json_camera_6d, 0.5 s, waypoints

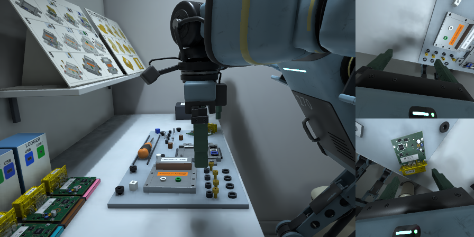R 128 -17 1023, 3 97 23, -66 -15 74, 85. L 41 51 455, 4 97 23, 7 -23 97, 110. Base. Camera 308, -4 -97 -23
{"right": {"position": [0.128, -0.017, 1.023], "rotation": [-0.751, 0.180, -0.635, -0.660, -0.154, 0.736], "gripper": 0.085}, "left": {"position": [0.041, 0.051, 0.455], "rotation": [-0.997, 0.020, 0.080, 0.073, -0.233, 0.970], "gripper": 0.110}, "base": [0.000, 0.000, 0.000]}

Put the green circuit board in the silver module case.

{"right": {"position": [0.130, 0.022, 1.030], "rotation": [-0.750, 0.181, -0.636, -0.660, -0.154, 0.735], "gripper": 0.085}, "left": {"position": [0.041, 0.051, 0.455], "rotation": [-0.997, 0.020, 0.080, 0.073, -0.233, 0.970], "gripper": 0.110}, "base": [0.000, 0.000, 0.000]}
